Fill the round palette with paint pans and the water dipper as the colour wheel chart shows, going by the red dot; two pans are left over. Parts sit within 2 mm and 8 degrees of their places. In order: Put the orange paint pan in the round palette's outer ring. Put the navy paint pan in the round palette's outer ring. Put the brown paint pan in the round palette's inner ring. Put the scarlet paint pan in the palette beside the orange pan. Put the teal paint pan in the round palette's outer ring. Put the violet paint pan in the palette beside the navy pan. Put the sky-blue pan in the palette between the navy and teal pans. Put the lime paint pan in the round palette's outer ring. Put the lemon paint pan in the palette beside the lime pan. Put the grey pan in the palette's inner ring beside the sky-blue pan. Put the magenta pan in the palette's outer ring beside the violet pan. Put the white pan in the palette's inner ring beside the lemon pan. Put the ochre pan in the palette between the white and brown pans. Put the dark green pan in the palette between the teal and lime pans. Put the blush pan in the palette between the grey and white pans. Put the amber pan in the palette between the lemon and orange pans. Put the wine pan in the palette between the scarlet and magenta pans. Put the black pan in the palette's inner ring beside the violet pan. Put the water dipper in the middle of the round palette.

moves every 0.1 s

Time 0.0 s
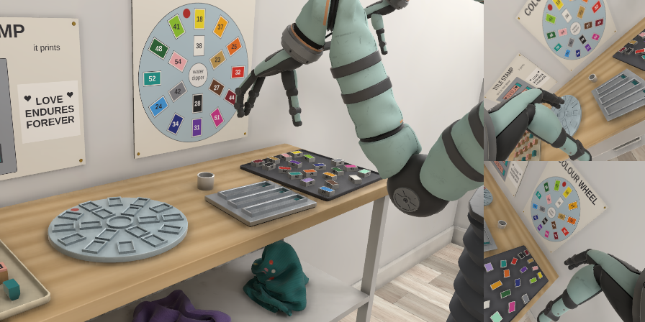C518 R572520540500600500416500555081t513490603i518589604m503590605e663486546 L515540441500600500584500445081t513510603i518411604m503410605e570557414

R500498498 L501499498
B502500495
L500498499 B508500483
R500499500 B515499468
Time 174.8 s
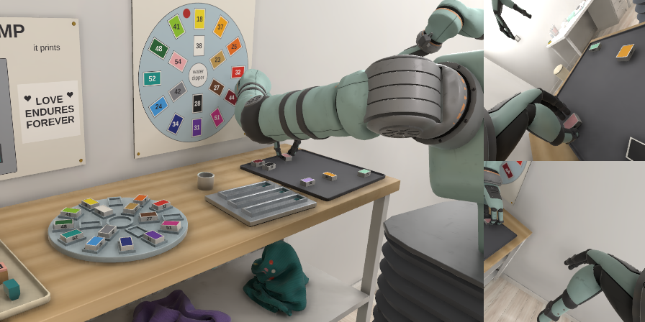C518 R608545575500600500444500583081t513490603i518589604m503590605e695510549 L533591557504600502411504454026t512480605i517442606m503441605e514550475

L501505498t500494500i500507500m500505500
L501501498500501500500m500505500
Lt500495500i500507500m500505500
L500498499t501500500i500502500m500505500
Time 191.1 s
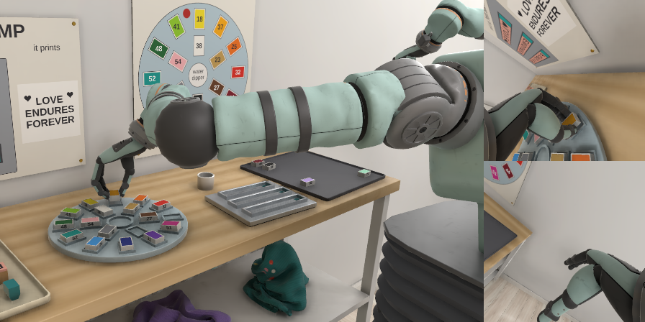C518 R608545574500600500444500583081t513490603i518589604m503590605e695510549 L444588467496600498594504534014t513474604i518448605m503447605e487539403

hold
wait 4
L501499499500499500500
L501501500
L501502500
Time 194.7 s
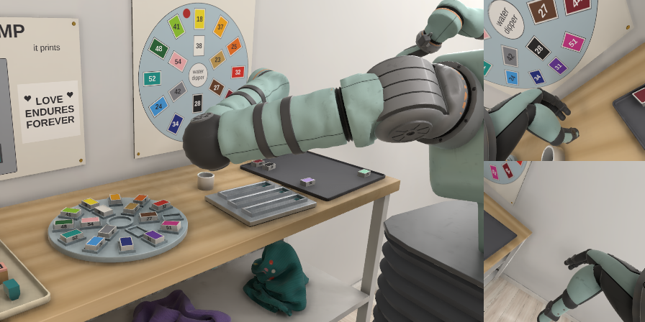C518 R608545574500600500444500583081t513490603i518589604m503590605e695510549 L497583523495600501587505451025t512480605i518442605m503442605e492552441

L538499541501519499500
L531500534501516500500
L524500527501513500500
L517504518501509499500
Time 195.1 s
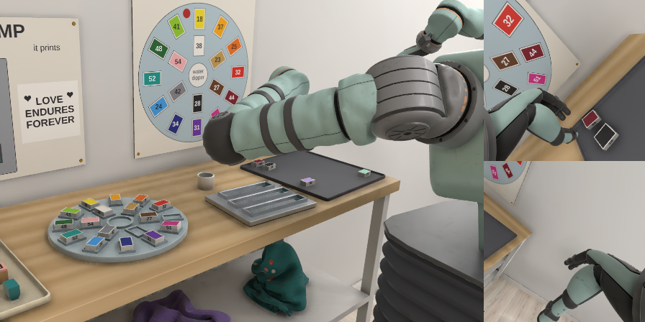C518 R608545575500600500444500583081t513490603i518589604m503590605e695510549 L512583539496600502572504431025t512480605i518442605m503442605e499554454

L511508511501506499500
L505507505
L502505501
hold
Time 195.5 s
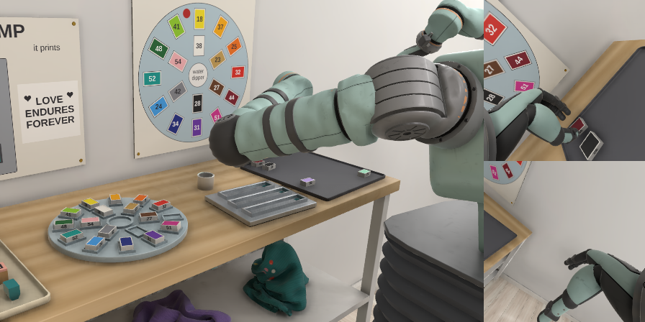C518 R608545575500600500444500583081t513490603i518589604m503590605e695510549 L515587543497600503568504427025t512480605i518442605m503442605e501556456

hold
hold
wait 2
L499499498
hold
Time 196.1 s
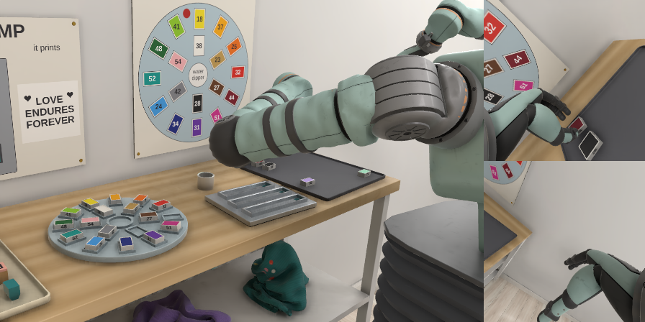C518 R608545575500600500444500583081t513490603i518589604m503590605e695510549 L515587542497600503568504427025t512480605i518442605m503442605e501556456

hold
hold
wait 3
L500503499
L500508499500500501500
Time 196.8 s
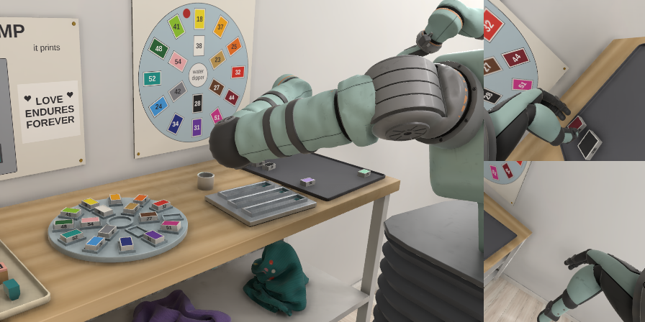C518 R608545575500600500444500583081t513490603i518589604m503590605e695510549 L515589542497600503568504427025t512480605i518442605m503442605e501557456

L500508499
L500506499
L501503497
L503500496
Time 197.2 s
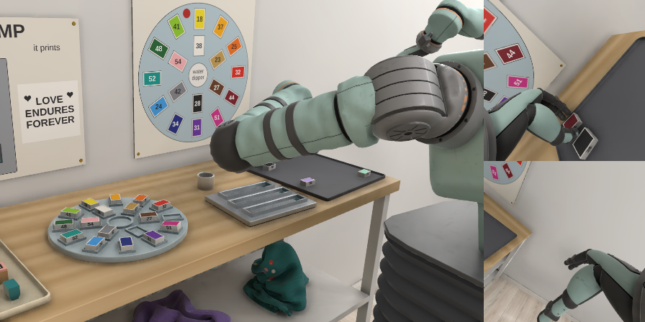C518 R608545575500600500444500583081t513490603i518589604m503590605e695510549 L515591542496600503568505427025t512480605i518442605m503442605e502558455

L504499496
L503499496
L502499497
L501500498t500496500i500503500m500502500
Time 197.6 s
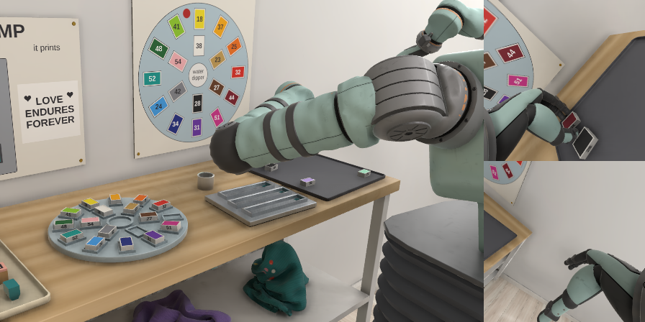C518 R608545575500600500444500583081t513490603i518589604m503590605e695510549 L516592541496600503568505427025t512479605i518442605m503442605e501559455

Lt500494500i500505500m500504500
L500500499i500505500m500504500
Lt500495500i500505500m500504500
Lt500499500i500501500m500500501
Lt501494498i499504498m500501499
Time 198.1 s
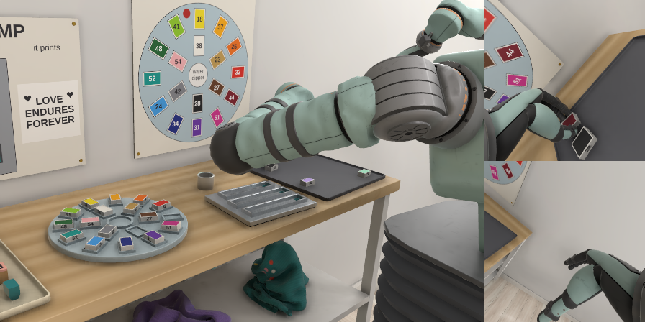C518 R608545574500600500444500583081t513490603i518589604m503590605e695510549 L516592541496600503568505427017t512475605i518447606m503446605e502559455

Lt501487496i499508497m500503498
L500498498t502483494i499511496m500505497
L500495498
L500491499m500505499
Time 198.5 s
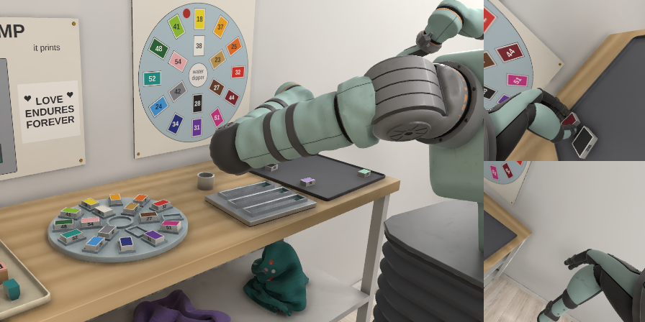C518 R608545575500600500444500583081t513490603i518589604m503590605e695510549 L516592541496600503568505427014t513473604i517447605m503446604e501559455

L500485498501501500500
L499481495t501485495
L496480488500501500500
L492481480500502500500
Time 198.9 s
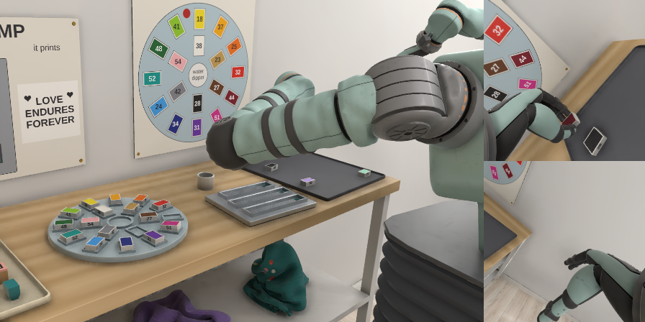C518 R608545575500600500444500583081t513490603i518589604m503590605e695510549 L515585539496600504567505426014t513473604i517447605m503446605e499556453

L487486470500504500500
L483492460499505500500
L478496449499506499500
L475499441500507499500
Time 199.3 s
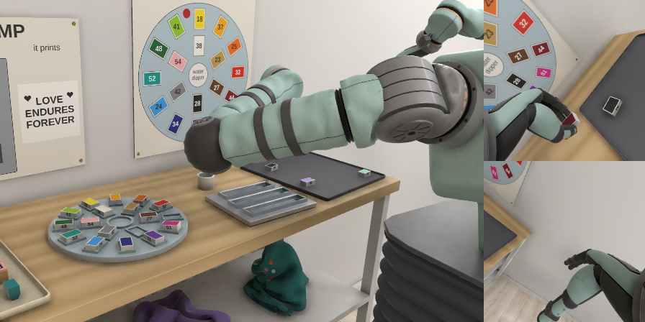C518 R608545575500600500444500583081t513490603i518589604m503590605e695510549 L507581522497600504561505421014t512473604i517447605m503446605e491553435

L473499435500508500500
L471499433499508500500
L471500432499508499500
L472499434499508499500
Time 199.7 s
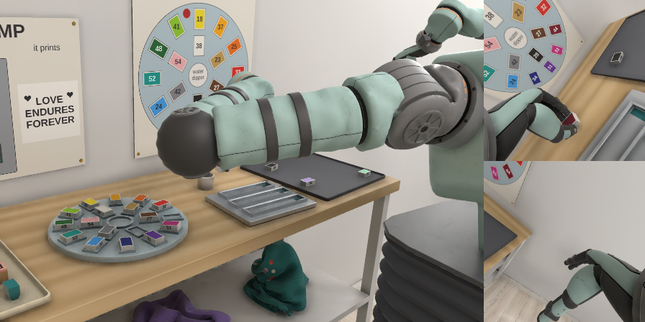C518 R608545574500600500444500583081t513490603i518589604m503590605e695510549 L493581494498600505551505414014t512473604i517447605m503446605e488539399

L478498447499507500500
L483498460499505501500e518431476
L485499468500504501500e521410504
L488499469500505500500
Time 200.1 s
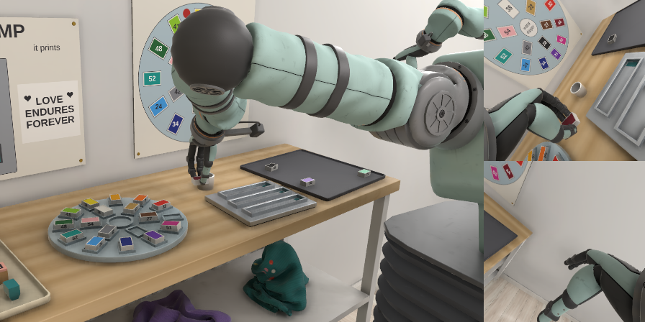C518 R608545574500600500444500583081t513490603i518589604m503590605e695510549 L484581475497600505543506410014t512473604i517447605m503446605e497504386

L487498462499505499500
L484497456499505499500
L485500460500505500500
L489505469500503500500
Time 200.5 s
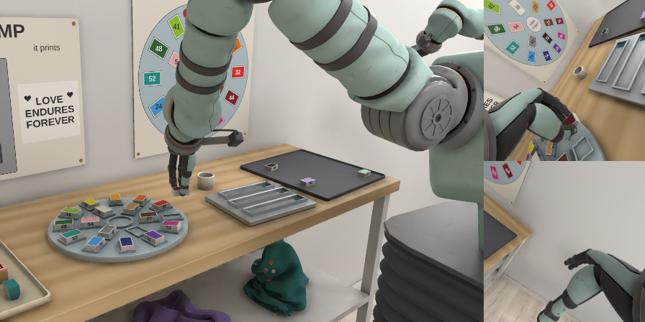C518 R608545574500600500444500583081t513490603i518589604m503590605e695510549 L476581458497600505536505407014t512473604i517447605m503446605e506486388

L494511481500502499500
L498514491
L500512496499500500500
L501507498
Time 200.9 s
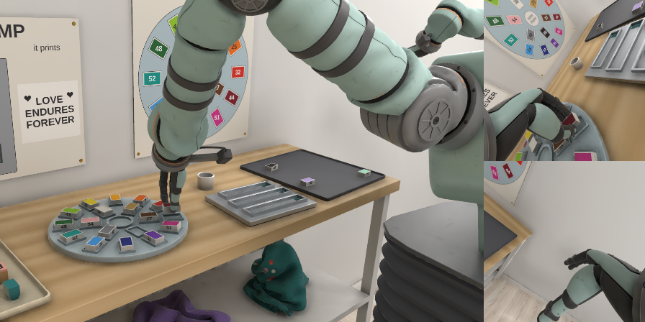C518 R607545574500600500444500583081t513490603i518589604m503590605e695510549 L474587453499600504534504406014t512473604i517447605m503446605e504489386

L502502499
hold
hold
hold
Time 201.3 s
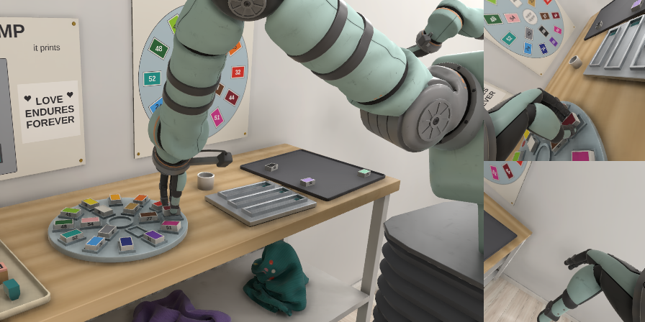C518 R608545574500600500444500583081t513490603i518589604m503590605e695510549 L474588453498600504534504406014t512473604i517447605m503446605e504490386

Lt500486495m501506497
hold
L502499499
hold
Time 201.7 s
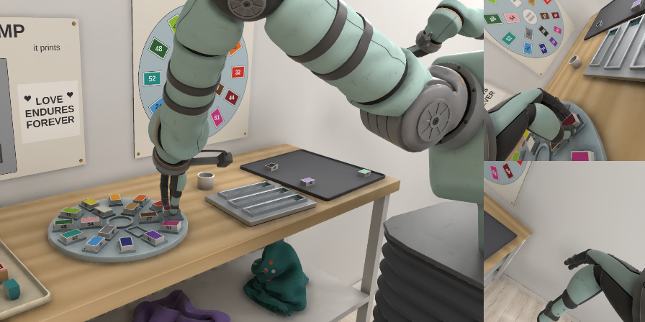C518 R608545574500600500444500583081t513490603i518589604m503590605e695510549 L474588453498600504534504406014t512474604i517448605m504447604e504491386

hold
hold
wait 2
L503500500499499500500
L503501500499497499500
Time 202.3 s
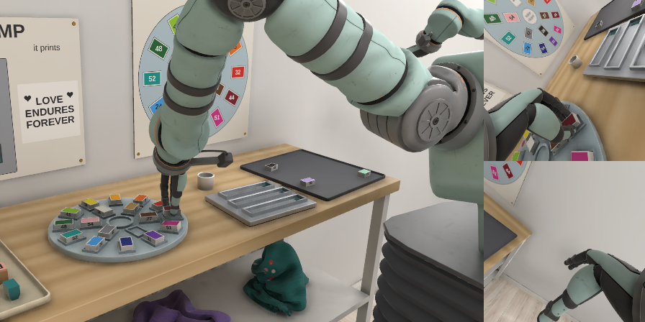C518 R608545574500600500444500583081t513490603i518589604m503590605e695510549 L474588453498600503535504406014t511474604i517448605m504447604e504491386

L503502500
L502502499t502485495i500509497m500505498
L501502499
L501502499
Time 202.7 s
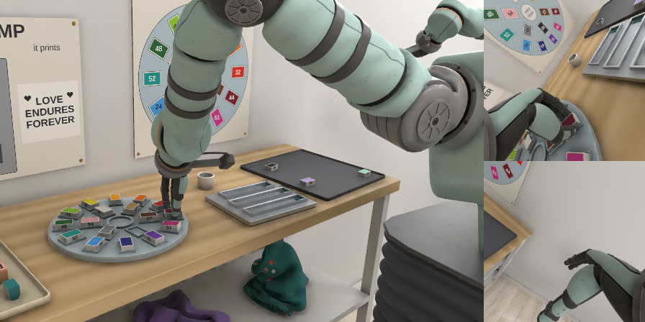C518 R608545574500600500444500583081t513490603i518589604m503590605e695510549 L474590453499600503537503407014t512474604i518448605m504447604e503492385

hold
hold
hold
hold
Lt502488497i500507498m500504499
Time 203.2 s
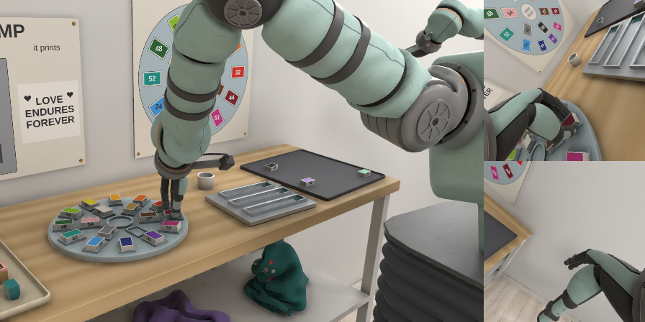C518 R608545574500600500444500583081t513490603i518589604m503590605e695510549 L474590453499600503537503407014t512474604i518448605m504447604e503493385

L502499499t501496499i500502499m500501499
Lt500501500i500499500m500499500
Lt500501500i500499500m500499500
Lt500502500i500498500m500498500
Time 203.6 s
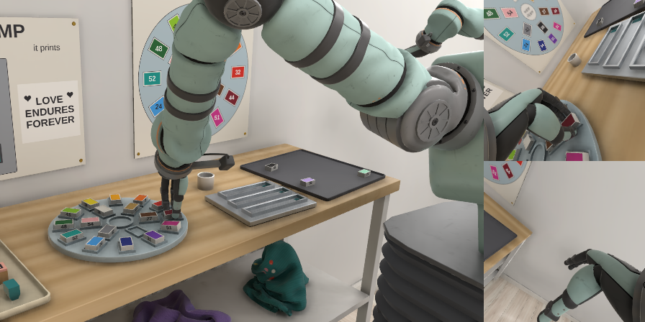C518 R608545574500600500444500583081t513490603i518589604m503590605e695510549 L474590453499600503537503407018t512476604i518446605m504445604e503493385

Lt500502500i500498500m500497500
L501496499t500502500i500498500
L502492500t500502500i500498500m500499500
L503487502500499500500t501502500i500498500
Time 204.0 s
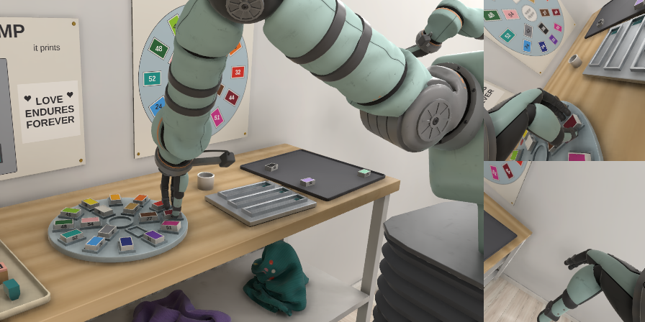C518 R608545574500600500444500583081t513490603i518589604m503590605e695510549 L475588454499600503537503407022t511478604i518444605m504443604e503491386

L505484505m500499500
L509486513500498500500i500499500
L514490522500495500500
L519495533500493500500i500499500
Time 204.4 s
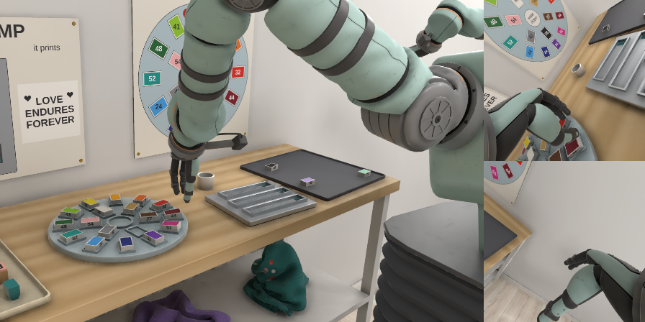C518 R608545574500600500444500583081t513490603i518589604m503590605e695510549 L479583462499600502542503409024t512479604i518443605m504442605e504488388

L524498542501492500500
L526499546501491500500
L527498548501490500500m500500501e466606505
L530498553500489501500
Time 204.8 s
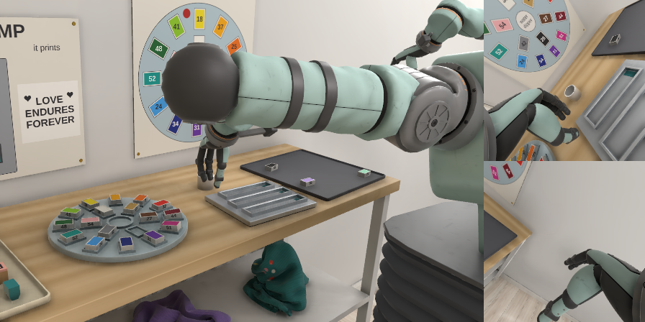C518 R607544574500600500444500583081t513490603i518589604m503590605e695510549 L492583482500600503556503417025t512479604i518442605m504442605e492520387

L534499561500489501500
L536498565500489502500
L537497566500489502500
L536497563501489502500
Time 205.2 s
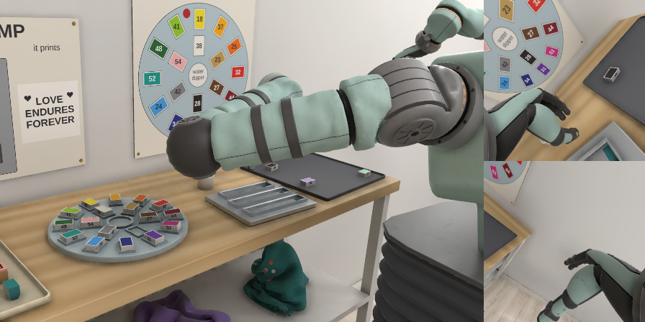C518 R608545575500600500444500583081t513490603i518589604m503590605e695510549 L509583511499600502569503428025t512479604i518442605m504442605e488550423

L533498557501489502500
L528499549500490502500
L523500540500492501500
L517503530501494501500
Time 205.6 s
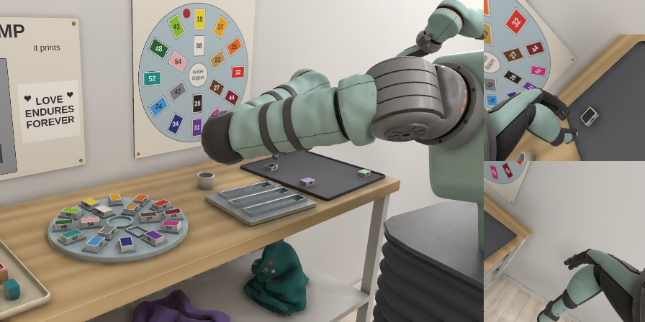C518 R608545575500600500444500583081t513490603i518589604m503590605e695510549 L522583531497600502578503438025t512479604i518442605m504442605e498554453

L510507520501496501500
L505508510
L501507502501499500500
L500504499
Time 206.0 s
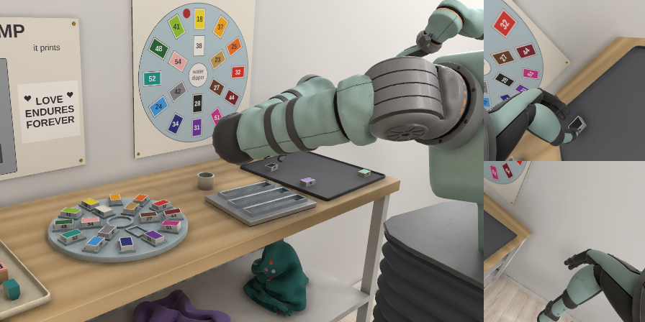C518 R608545575500600500444500583081t513490603i518589604m503590605e695510549 L524587536497600502580504440025t512479604i518442605m504442605e502556459

hold
hold
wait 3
L498498498
hold
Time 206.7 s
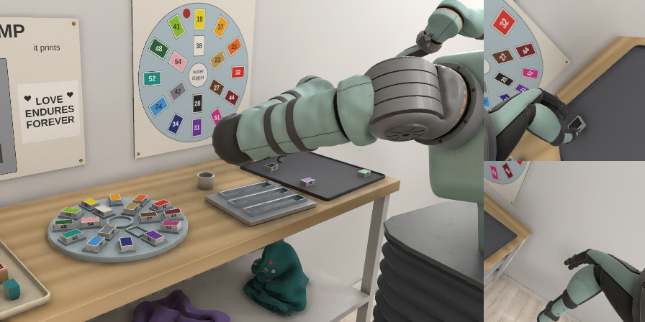C518 R608545575500600500444500583081t513490603i518589604m503590605e695510549 L524587536497600503580504440025t512479604i518442605m504442605e502556459

hold
L500500499
L499504498
L498508498
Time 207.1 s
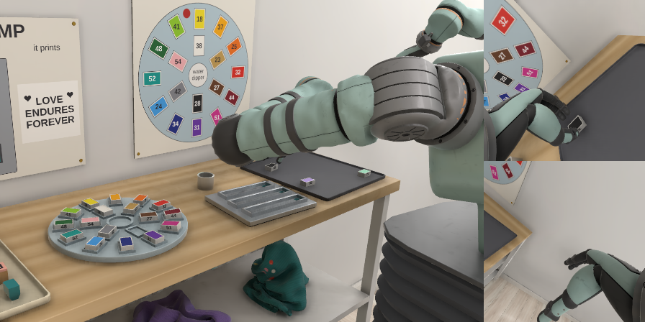C518 R608545575500600500444500583081t513490603i518589604m503590605e695510549 L523588535497600503580504440025t512479604i518442605m504442605e502556458

L498509499
L499508499t500498500i500501500m500503499
L500505499t500495500i500503500m500506499
Lm500505500
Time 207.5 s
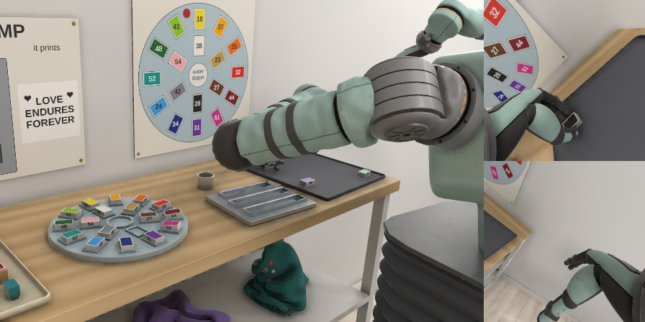C518 R608545575500600500444500583081t513490603i518589604m503590605e695510549 L523592535497600503580504440021t513478604i518443605m504445605e502558457

Lt500496500i500503500m500504500
Lt500501500i500503500m500499500
Li500503500
Li500504500
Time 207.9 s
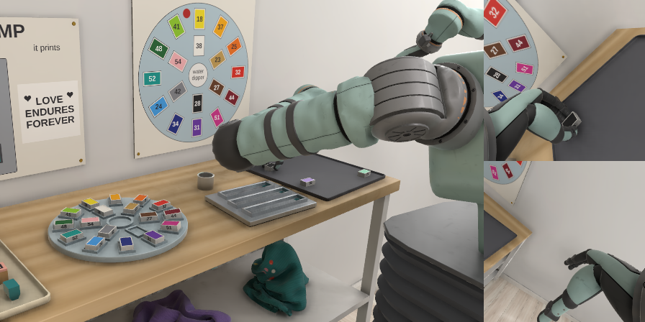C518 R608545575500600500444500583081t513490603i518589604m503590605e695510549 L523592536497600503580504440018t513477605i518446605m504446605e502558457

Li500502500
Lt501493498i500502499m500502499
Lt501486497i500505498m500504499
Lt502483495i499508497m500505499
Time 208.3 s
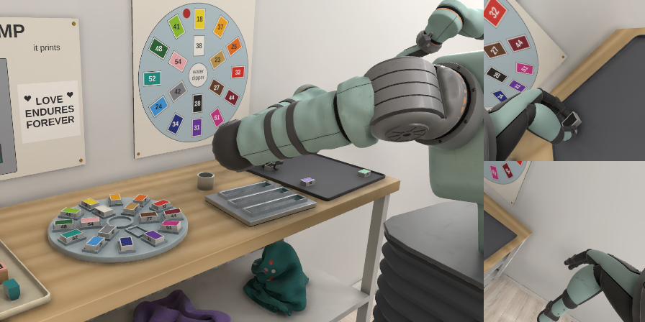C518 R608545575500600500444500583081t513490603i518589604m503590605e695510549 L523592536497600503580504440016t513475604i518447605m504446605e502558457

Li499509497
Li499510497m500506498
hold
Lt501486496
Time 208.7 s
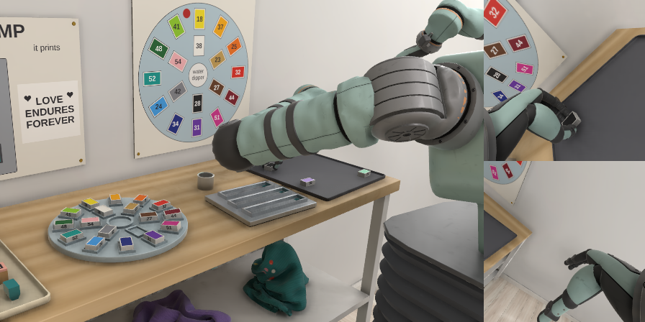C518 R608545575500600500444500583081t513490603i518589604m503590605e695510549 L523592536497600503580504440014t513474604i517447605m503447605e502558457

L500496499
L500492498
L500485497
L499480496500501500500
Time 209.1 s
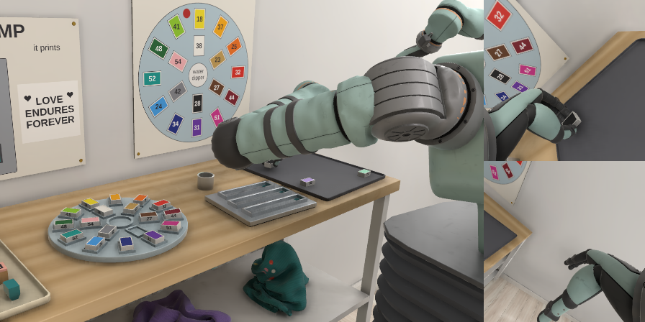C518 R608545575500600500444500583081t513490603i518589604m503590605e695510549 L523589535497600503580504440014t513474604i517447605m503447605e502557458

L496480491500503500500
L492481485500506500500
L487486477500510500500
L483492469500514500500
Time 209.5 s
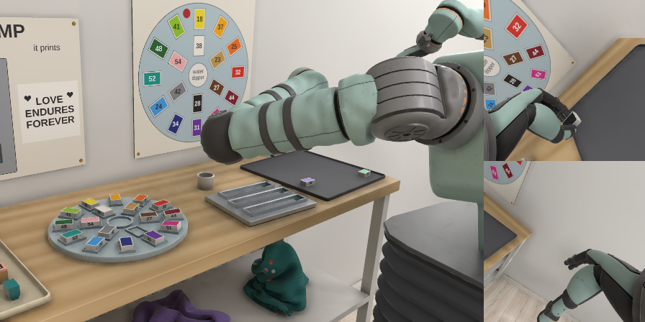C518 R608545575500600500444500583081t513490603i518589604m503590605e695510549 L519582529497600503574505433014t513474604i517448605m503447605e496553450

L478497460499518500500
L474499453499521500500
L470499446500524499500
L467499440500527499500
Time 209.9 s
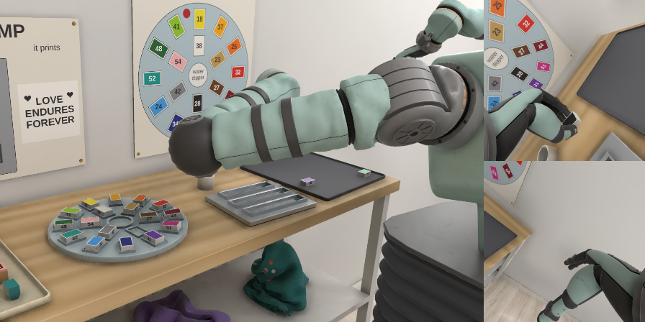C518 R608545575500600500444500583081t513490603i518589604m503590605e695510549 L507581510498600504549504413014t513474604i517448605m503447605e487549420

L466499437500528500500
L467499439500528500500
L472498449500524500500
L476498459500519500500e516450473
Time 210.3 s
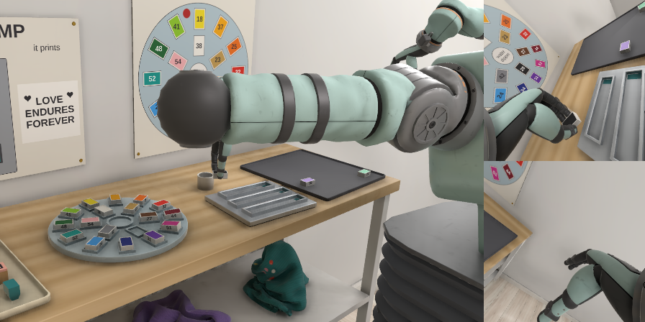C518 R608544574500600500444500583081t513490603i518589604m503590605e695510549 L492581485499600505510505401014t513474604i517448605m503447605e491524387

L478499462499517499500
L480498467500514500500e513465493
L485498476500511500500e507497490
L489498479500510500500
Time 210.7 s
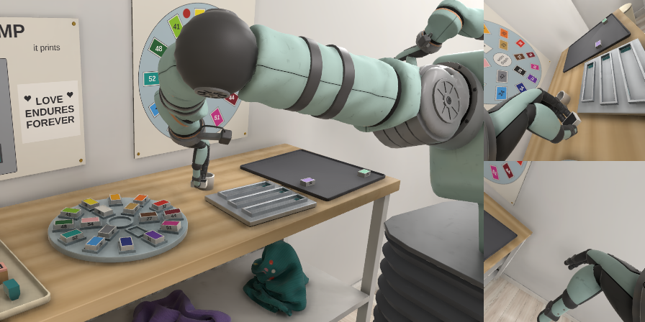C518 R608545574500600500444500583081t513490603i518589604m503590605e695510549 L483581472500600504487504401014t513474604i517448605m503447605e496512382

L489497477500509500500
L490499477499509500500
L491499479499509500500t500486495
L487499475499511500500
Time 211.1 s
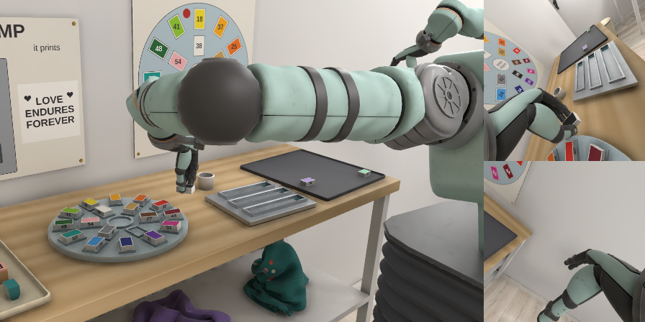C518 R608545574500600500444500583081t513490603i518589604m503590605e695510549 L478581463501600505473505404014t512474604i517448605m503447605e498523374

L480499462499517500500
L476499454499520500500
L477499457499519500500
L481500465499516500500e496512506
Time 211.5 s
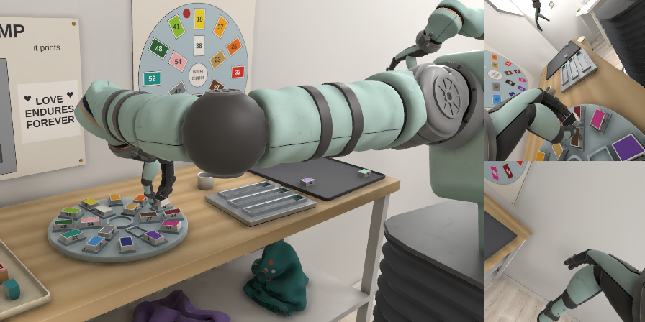C518 R607545574500600500444500583081t513490603i518589604m503590605e695510549 L467581446502600505448505415014t512474604i517448605m503447605e500530372

L486502474499513500500e495512507
L491507481498509500500e496513507
L495511489498505500500e496516507
L498512495
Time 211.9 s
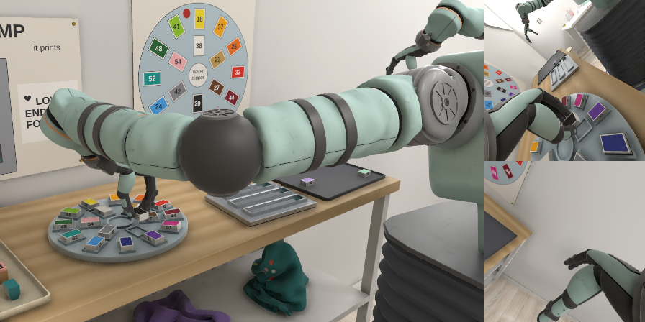C518 R607544574500600500444500583081t513490603i518589604m503590605e695510549 L462584437503600504436505423014t512474604i517448605m503447605e499537374

L501511497499501500500
L501505499
hold
hold
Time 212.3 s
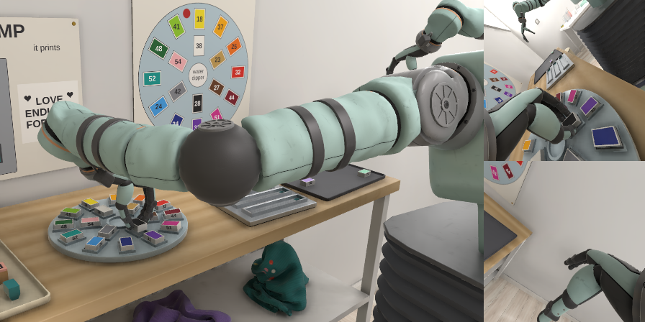C518 R607545574500600500444500583081t513490603i518589604m503590605e695510549 L461588437503600503435505424014t512474604i517448605m503447605e499539374

hold
hold
L502498500
L503498501
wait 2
